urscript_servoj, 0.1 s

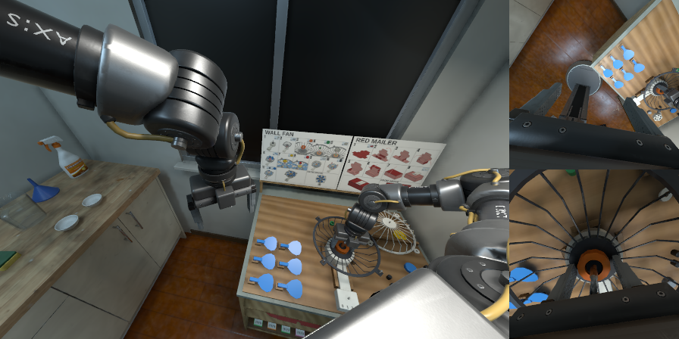R joints 65 77 -105 111 -55 -18 154, 318 -502 942, 0 0 -100, -57 -82 0, 64. L joints 139 -10 -113 106 -44 38 -148, 382 -62 1302, 0 0 -100, 0 -100 0, 110. Torso joints 930. Base. Head -22 39. Camera 130 -33 1637, 72 -29 -63, -37 -93 0
servoj([1.1411, 1.3522, -1.8270, 1.9384, -0.9554, -0.3173, 2.6815]) # right
rq_move(107) # right
servoj([2.4310, -0.1716, -1.9758, 1.8581, -0.7643, 0.6556, -2.5826]) # left
rq_move(0) # left
set_torso([0.930])
set_base([0.000, 0.000, 0.0000])
set_head([-0.3806, 0.6800])

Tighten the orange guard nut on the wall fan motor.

servoj([1.1680, 1.3495, -1.8649, 1.9347, -0.9404, -0.3137, 2.2087]) # right
servoj([2.4294, -0.1720, -1.9765, 1.8586, -0.7639, 0.6537, -2.5824]) # left
set_base([0.000, 0.000, -0.0002])
